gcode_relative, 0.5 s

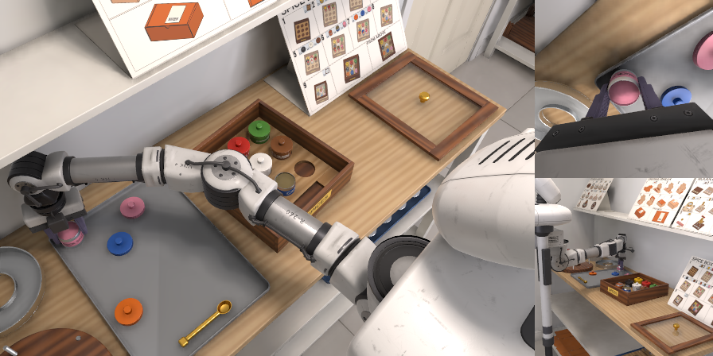R 868 274 31, -1 2 -100, -38 -93 -1, 48. Base. Camera 205 351 967, 39 -42 -82, -73 -68 1

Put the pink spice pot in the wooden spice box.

G91 G1 X-27.8 Y-53.9 Z48.9 A0.0 B-0.2 C-1.8 S38.3
